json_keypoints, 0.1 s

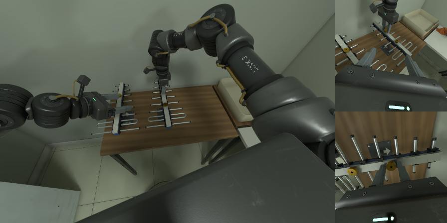R 645 -192 180, 0 0 -100, 99 -16 0, 34. L 488 35 321, 37 -76 -53, -90 -44 0, 80. Base. Head -21 53. Camera 120 -26 684, 57 -21 -80, -35 -94 0
{"right": {"points": [645.5, -192.0, 299.9, 619.0, -188.0, 179.9, 671.9, -196.4, 179.9]}, "left": {"points": [442.8, 126.1, 384.8, 442.6, 12.4, 321.5, 532.6, 56.8, 321.1]}, "base": [0.0, 0.0, 0.000], "head": [-0.358, 0.921]}

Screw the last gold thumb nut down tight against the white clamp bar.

{"right": {"points": [645.5, -191.8, 299.5, 620.3, -201.2, 179.5, 670.6, -182.9, 179.5]}, "left": {"points": [442.4, 126.1, 384.8, 442.6, 12.5, 321.4, 532.4, 57.1, 321.1]}}
